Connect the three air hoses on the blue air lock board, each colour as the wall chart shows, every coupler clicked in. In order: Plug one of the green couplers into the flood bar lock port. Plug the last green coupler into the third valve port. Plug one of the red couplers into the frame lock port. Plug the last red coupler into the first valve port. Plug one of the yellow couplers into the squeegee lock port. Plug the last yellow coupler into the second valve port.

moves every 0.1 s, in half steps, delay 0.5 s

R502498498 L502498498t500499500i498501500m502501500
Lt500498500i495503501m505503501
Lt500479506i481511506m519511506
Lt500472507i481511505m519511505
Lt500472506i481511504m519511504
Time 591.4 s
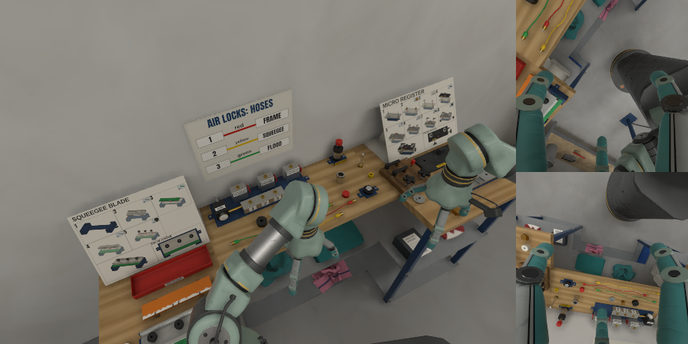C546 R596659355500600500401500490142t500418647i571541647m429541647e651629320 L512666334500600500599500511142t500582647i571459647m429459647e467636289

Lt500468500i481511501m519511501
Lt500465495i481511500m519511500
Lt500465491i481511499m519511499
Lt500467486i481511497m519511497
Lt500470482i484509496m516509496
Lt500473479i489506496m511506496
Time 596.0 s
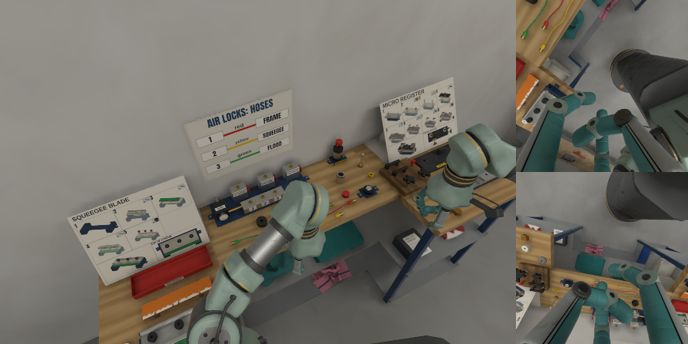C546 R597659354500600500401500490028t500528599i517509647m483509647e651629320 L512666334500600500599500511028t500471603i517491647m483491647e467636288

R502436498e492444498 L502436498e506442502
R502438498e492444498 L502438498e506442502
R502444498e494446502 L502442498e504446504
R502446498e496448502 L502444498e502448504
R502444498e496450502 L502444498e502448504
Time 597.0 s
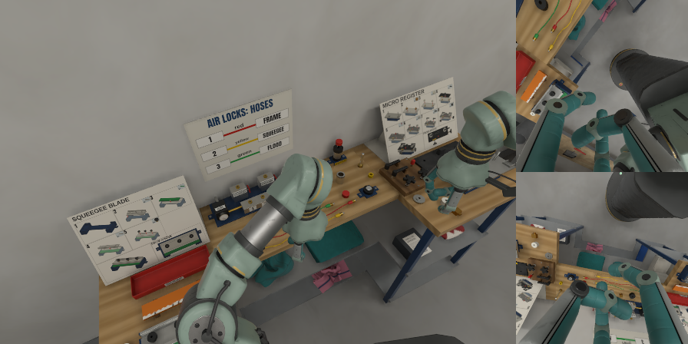C546 R597641354500600500401500490028t500528602i517509647m483509647e650611319 L512648334500600500599500511028t500471603i517491647m483491647e468618288

R502446498e496450504 L502448498e502450504
R502448498e496450504 L502446496e500450504
R502448498e498450504 L502448496e500450504
R502446498e496450504 L502446498e502448504
R502446496e498450504 L502446498e502448504
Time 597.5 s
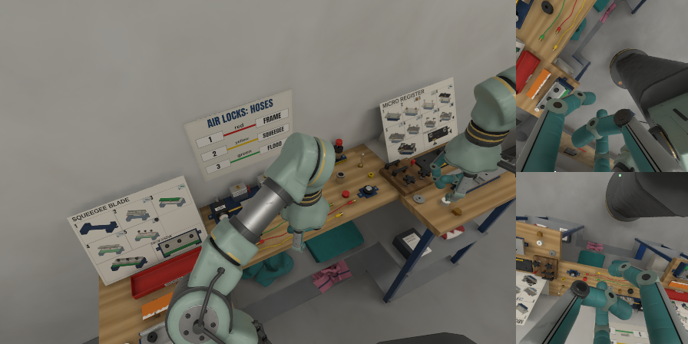C546 R597629354500600500401500490028t500528602i517509647m483509647e650600319 L512636334500600500599500511028t500471603i517491647m483491647e468607288

R502452496e500454508 L502450498e498452506
R502464496e505462512 L502462498e495462510
R502478498e503476510 L502478498e494478508
L502490498
hold
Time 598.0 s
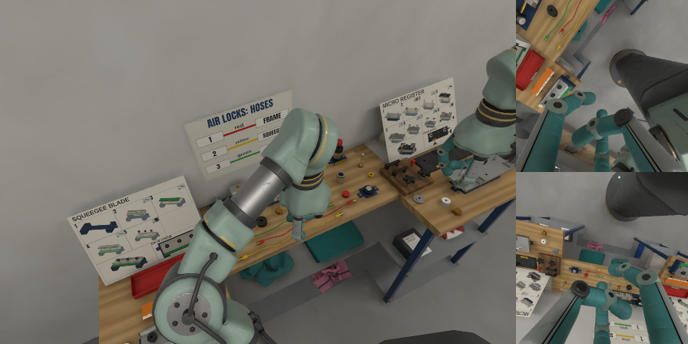C546 R597618355500600500401500490028t500528602i517509647m483509647e650588319 L512625334500600500599500511028t500471603i517491647m483491647e468596288

hold
hold
hold
hold
B502501501
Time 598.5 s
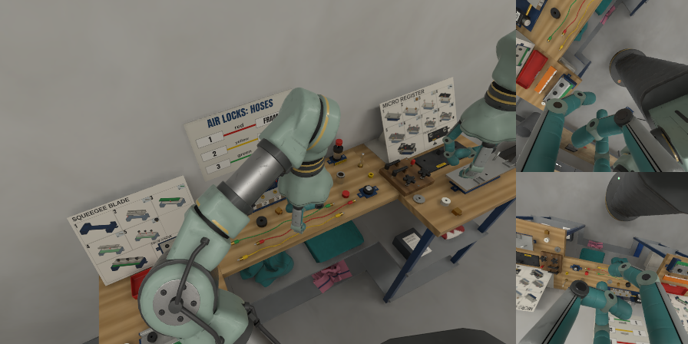C546 R597611354500600500401500489028t500528602i517509647m483509647e651581320 L512619334500600500599500511028t500471603i517491647m483491647e467589288

B508502505
B517504511
B525506517
B533509522
B540511526
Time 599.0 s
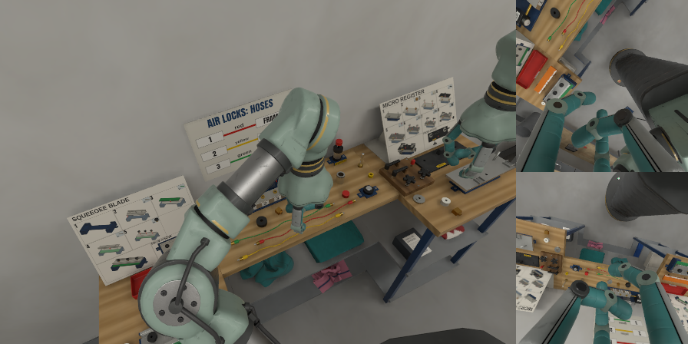C546 R597611354500600500401500490028t500528602i517509647m483509647e651581320 L512618334500600500599500511028t500471603i517491647m483491647e467589288

B546512529
B549513532
B552514534
B553515535
B553514535
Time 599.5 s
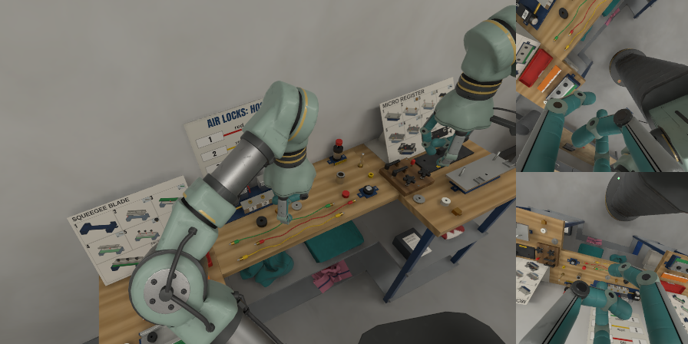C546 R587611366500600500401500484028t500528602i517509647m483509647e644581332 L504618341500600500599500516028t500471603i517491647m483491647e462589293

B551514534
B548513531
B543512528
B537510525
B531508520
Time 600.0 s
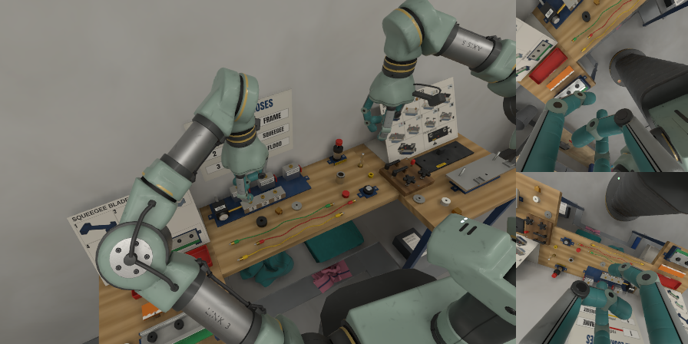C546 R562611391500600500404500473028t500528602i517509647m483509647e624581362 L482618356500600500596500527028t500471603i517491647m483491647e447588303

B523506515
B514503509
hold
hold
hold
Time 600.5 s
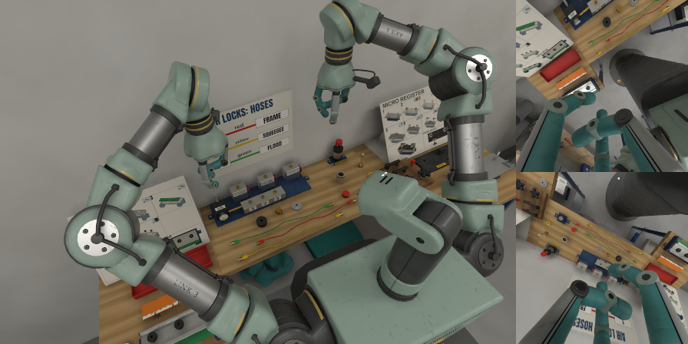C546 R538611410500600499407500463028t500528602i517509647m483509647e602581388 L462619367501600500593500537028t500471603i517491647m483491647e432588310

hold
hold
hold
hold
hold
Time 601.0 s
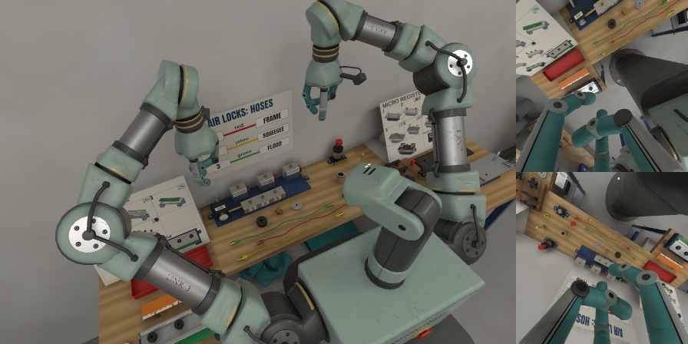C546 R533611413500600500408500461028t500528602i517509647m483509647e595581395 L458618368500600500592500539028t500471603i517491647m483491647e428588312

hold
R506500496 L504500496500498500500
R506514500502500498500 L498516500502484504500
R506532504502500496500 L490536505502466506500
R506552508502500494500 L484556509502446508500
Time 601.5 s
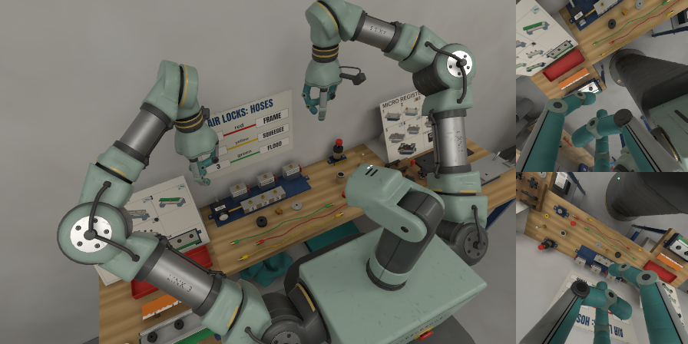C546 R532611414500600500408500461028t500528602i517509647m483509647e595581395 L457619369500600500592500539028t500471603i517491647m483491647e428589312

R509568510502502492500 L480568509503436510500
R511580509503502490500 L478574509505430512500
R513588509505502490500 L480576509505430512500
R515594509505500488500 L480576507505430512500
R515598509505502488500 L480576509505430512500
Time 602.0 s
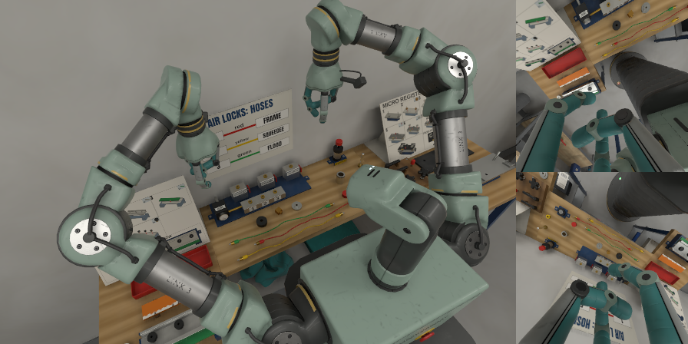C546 R533615414502600501408502461028t500528602i517509647m483509647e595582396 L457622369498600501587501549028t500471603i517491647m483491647e426590313

R515602511503502488500 L480576509505428512500
R513604513505502488500 L481576511505428512500
R513604513505500488500 L485578513507428512500
R515602513505500488500 L487578515507430512500
R515602511503502490500 L493580516509430512500
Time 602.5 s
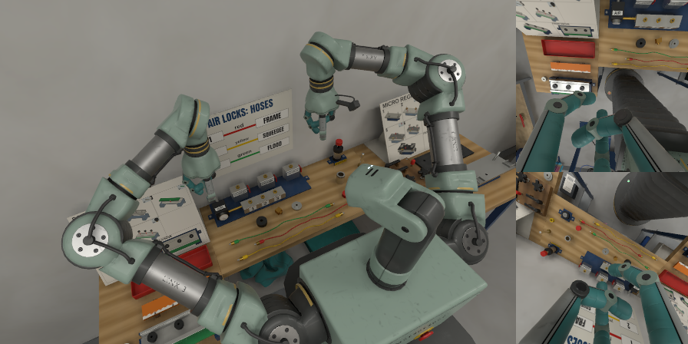C546 R535633416510599503408510462028t500528602i517509647m483509647e598591404 L451639372490599500551505586028t500471603i517491647m483491647e420600316

R515602511503502490500 L497582518511430511500e492564542
R515602511503502490500 L503584520511430513500e494568546
R515602511505500490500 L505586522513430513500
R515602513505500490500 L511588525515432515500
R513602511505500490500 L516590529517432515500e513556553
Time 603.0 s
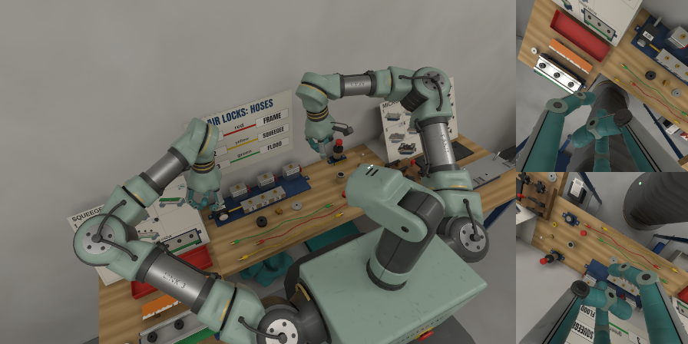C546 R538656420519598507409520464028t500528602i517509647m483509647e597602411 L447656375482598496500504600028t500471603i517491647m483491647e417610321

R513602511505502490500 L522590531517432517500e519550557
R515602511503502490500 L526592533517432517500e525548561
R515602513503502490500 L528592535519432517500e529552563
R515602513503502490500 L528594535519432517500e533552562
R513604511505500490500 L528594535519432517500e537554562
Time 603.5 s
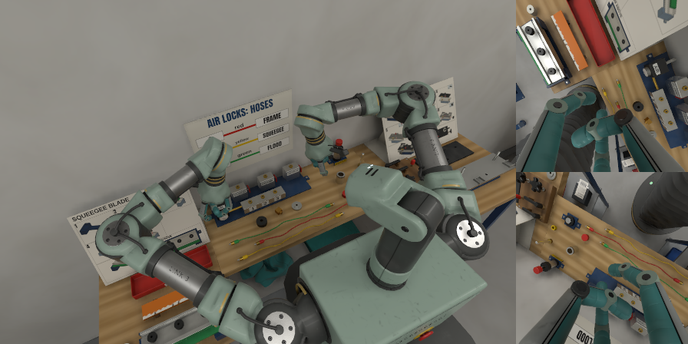C546 R541678423527596510411529466028t500528602i517509647m483509647e596614417 L447675380475597494451493587028t500471603i517491647m483491647e416624330

R511604509505500490500 L526594533519432517500e539552558
R508602508506500492500 L526596533521432517500e545552560
R508600506504502492500 L524600529521432517500e545558554
R506594504504502494500 L519606525521434517500e545562548
R506590502504500494500 L517612519521438517500e544574542
